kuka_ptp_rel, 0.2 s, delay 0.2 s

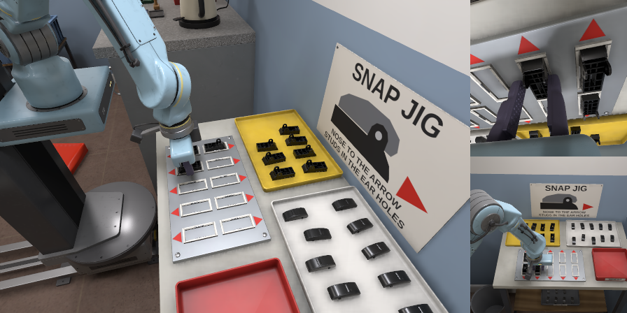R joints 49 44 4 109 -6 27 -54, 417 -355 30, 9 0 -100, 0 100 0, 29. Torso joints 517. Camera 431 -811 442, 16 72 -68, 97 -23 -2

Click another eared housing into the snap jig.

PTP_REL {A1 -0.19, A2 -0.63, A3 -0.02, A4 0.35, A5 -0.02, A6 0.28, A7 0.09}
GRIP(36.1)
